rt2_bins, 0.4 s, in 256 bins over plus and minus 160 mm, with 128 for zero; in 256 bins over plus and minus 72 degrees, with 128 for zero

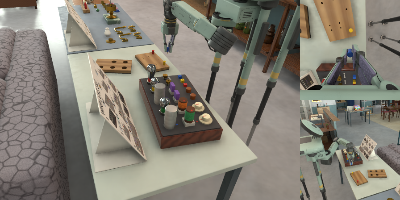R 515 -66 155, 0 -1 -100, -99 15 -1, 13. Base. Camera 1056 1072 727, -29 -75 -60, -94 34 3

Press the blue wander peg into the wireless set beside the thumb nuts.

0 130 212 127 128 128 128 242 128 128 128
